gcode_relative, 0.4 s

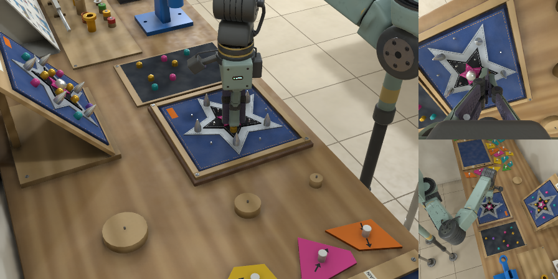R 591 -68 48, 0 0 -100, 38 93 0, 0. Base. Camera 979 637 681, -32 -69 -65, -90 44 -2

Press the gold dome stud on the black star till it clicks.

G91 G1 X-1.5 Y-3.5 Z-8.6 A0.0 B0.0 C0.0 S0.2
